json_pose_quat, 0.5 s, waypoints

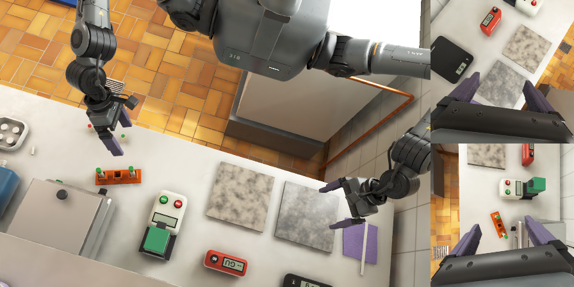R 482 -301 1148, 23 37 -90, 94 16 30, 94. L 492 310 1116, 23 -40 -89, -91 -40 -6, 94. Base. Camera 799 -55 2036, -39 0 -92, -27 96 12
{"right": {"position": [0.482, -0.301, 1.148], "rotation": [0.027, -0.609, -0.761, -0.222], "gripper": 0.094}, "left": {"position": [0.492, 0.310, 1.116], "rotation": [0.106, 0.810, -0.537, 0.212], "gripper": 0.094}, "base": [0.000, 0.000, 0.000]}

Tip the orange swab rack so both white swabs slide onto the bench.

{"right": {"position": [0.479, -0.310, 1.126], "rotation": [0.035, -0.694, -0.668, -0.264], "gripper": 0.040}}
